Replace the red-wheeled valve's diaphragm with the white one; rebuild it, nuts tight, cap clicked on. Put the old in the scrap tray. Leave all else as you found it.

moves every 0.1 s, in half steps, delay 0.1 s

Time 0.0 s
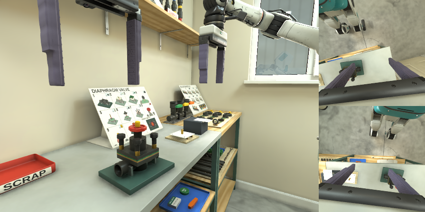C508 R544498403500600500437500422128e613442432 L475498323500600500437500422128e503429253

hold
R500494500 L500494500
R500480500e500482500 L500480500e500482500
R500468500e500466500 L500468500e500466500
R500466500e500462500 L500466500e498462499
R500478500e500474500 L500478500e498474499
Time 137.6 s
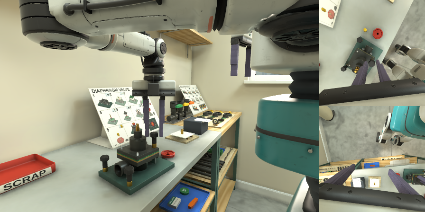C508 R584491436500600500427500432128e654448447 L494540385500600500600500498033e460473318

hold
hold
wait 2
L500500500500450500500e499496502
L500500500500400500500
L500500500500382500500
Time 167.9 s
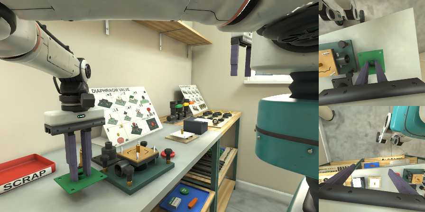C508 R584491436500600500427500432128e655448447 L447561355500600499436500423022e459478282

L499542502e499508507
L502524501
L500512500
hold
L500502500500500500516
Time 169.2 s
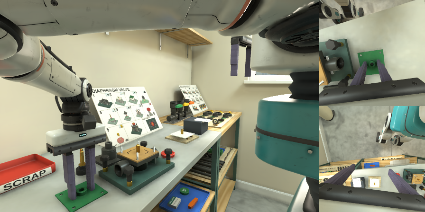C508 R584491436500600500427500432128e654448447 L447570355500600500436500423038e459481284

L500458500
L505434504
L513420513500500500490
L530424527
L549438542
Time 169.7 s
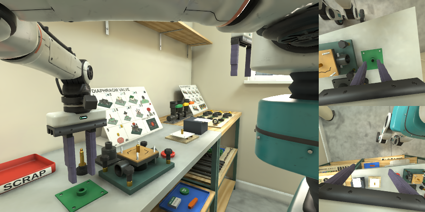C508 R584491436500600500427500432128e654448447 L449557356500600500436500423038e459477283

L564456554e492482548
L572468561e494484559
L575478563e496488569
L575482566
L572484563
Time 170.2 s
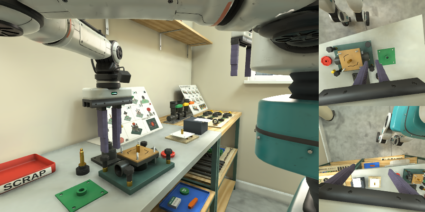C508 R584491436500600500427500432128e654448447 L465545371499600500436499423028e458473296

L564488554
L547502540
L530514527
L516518513
L505514504
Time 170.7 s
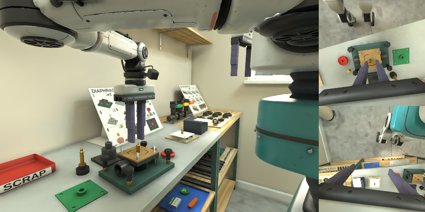C508 R584491436500600500427500432128e654448447 L480544384500600499436499423028e459473312

hold
hold
hold
L500514500
L500526500
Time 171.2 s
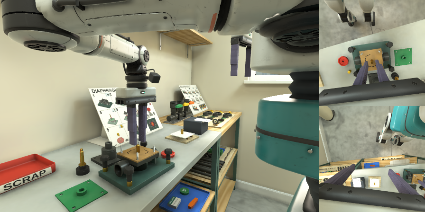C508 R584491436500600500427500432128e654448447 L481545384500600500436500423028e459474313

L500528500
L500524500
L500520500
L500514500
hold
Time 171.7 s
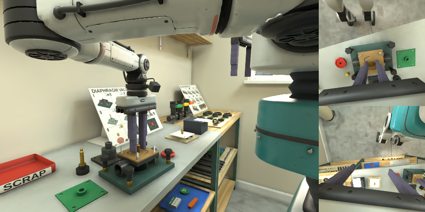C508 R584491436500600500427500432128e655448447 L481552384500600500436500423028e459477313

hold
L500500500500500500472
hold
hold
hold
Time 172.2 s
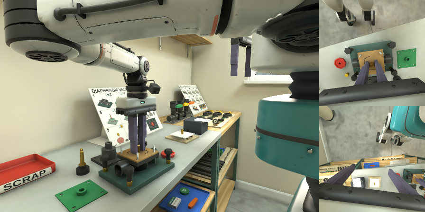C508 R584491436500600500427500432128e655448447 L481553384500600500436500423013e459478313

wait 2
L500496500
L500482500
L500464500
L500454500e498474499
L500454500
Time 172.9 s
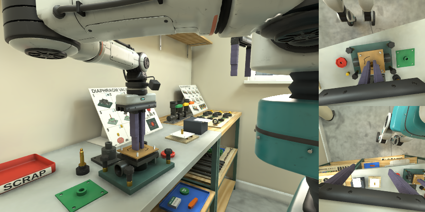C508 R584491436500600500427500432128e654448447 L481549384500600500436500423011e459476313

L500466500
L500480500
hold
hold
hold
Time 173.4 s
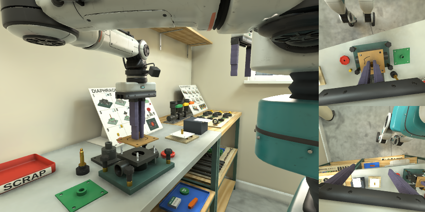C508 R584491436500600500427500432128e654448447 L481541384500600500436500423011e459472312

B501500496
B505500485
B510500469
L500500503 B515499454
R502502501 L502500504 B519499442
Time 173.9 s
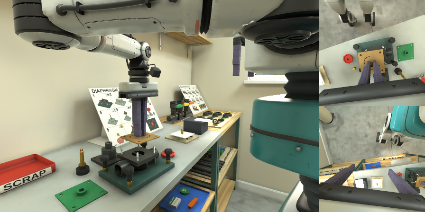C508 R589491438500600500423500437128e658448445 L483542393500600500431500427011e457472320

L502500504500502500500 B522499435
R502500501 B523499431
L500500500 B523498432
B521498437
B517499446
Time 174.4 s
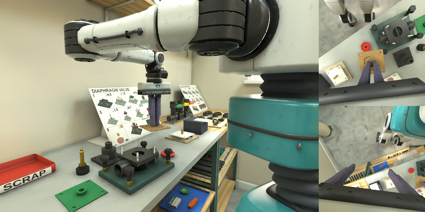C508 R609491445500600500409500458128e678448434 L495542427500600500415500447011e452472362

B513500458
B509500473
L497498497 B504500489
R497500500 L497498497501498498500
hold
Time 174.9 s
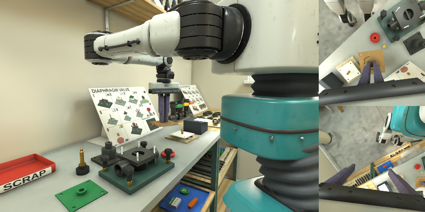C508 R619491446500600500405500468128e687448426 L503542441500600500410500457011e453472385

L500500500500500500500
hold
hold
hold
hold
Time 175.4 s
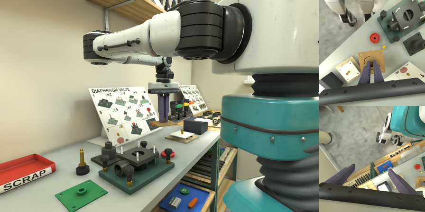C508 R618491446500600500405500468128e687448427 L502542441500600500410500457011e453472384

L493486497
L482476491500498500500
L461482479500494500500
L438496465500490500500
L420504456500488500500
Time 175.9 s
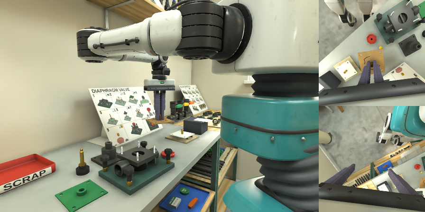C508 R618491446500600500405500468128e687448427 L496538438500600500411500454011e450471380

L409506450500488500500
L405506446499488502500
L405508446497488500500e472500413
L405508449497488500500e478498416
L405506449500486500500e485500416
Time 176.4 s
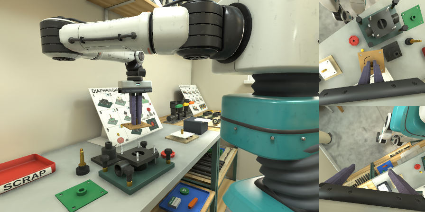C508 R618491446500600500405500468128e687448427 L471540423501600500417500444011e441473357

L405506446499486502500e490502420
L405506446499488502500e496500425
L403506448499488502500
L405506449500486500500
L405506449502486501500
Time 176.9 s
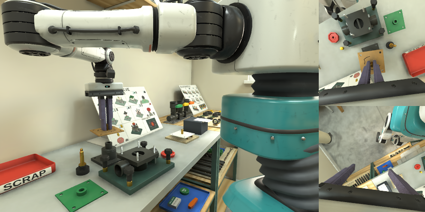C508 R618491446500600500405500468128e687448427 L445542409501600500425500434011e439473336

L405508446500488503500
L405508446499488502500
L405508449499486502500
L405512449499486502500
L408518449499488502500
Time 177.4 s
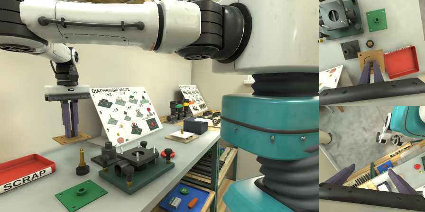C508 R618491446500600500405500468128e687448427 L420544394501600500433500425011e441473323

L408526449502488501500
L409532450502488501500
L411534451499486502500
L417534456499488502500
L435534466500492503500
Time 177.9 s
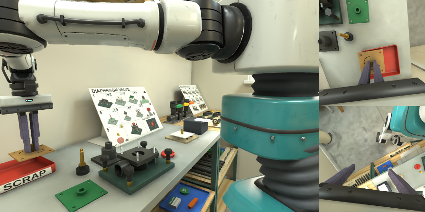C508 R618491446500600500405500468128e687448426 L395552380501600500443501418011e441473322

L456532478500494503500
L478526490
L493518497
L500508500
hold
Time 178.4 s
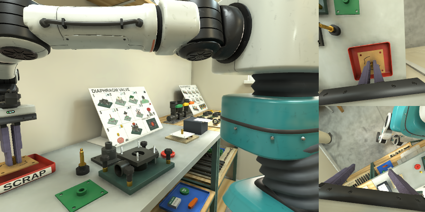C508 R618491446500600500405500468128e687448427 L387559376500600500446500416011e440475326

hold
hold
L502516501
L502530501
L500534500
L498528499
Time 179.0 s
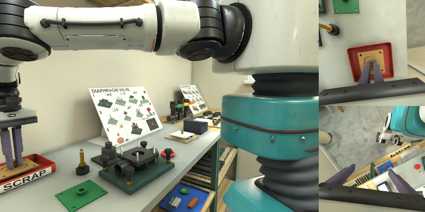C508 R618491446500600500405500468128e687448427 L387563376500600500446500416011e440476326

L500520500
L500514500
L500508500
L500502500500500500517
hold
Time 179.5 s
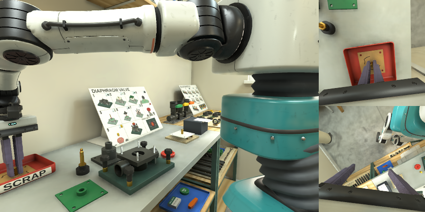C508 R618491446500600500405500468128e687448427 L387568376500600500446500416011e440477328

hold
hold
hold
hold
L500478500
L502456501
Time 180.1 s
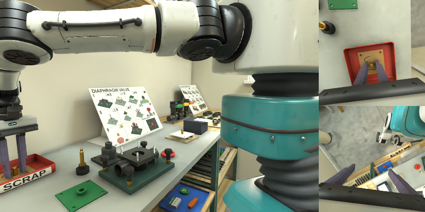C508 R618491446500600500405500468128e687448427 L387568376500600500446500416028e440477328

L507440503
L517434511
L540450527
L561474542
L578488553500502500500
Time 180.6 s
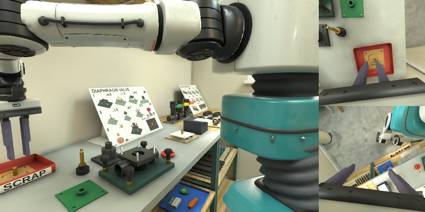C508 R618491446500600500405500468128e687448427 L391554379500600500446500416028e441474323

L587494557
L590496560500502497500
L592496561500504497500
L592496561
L592494561
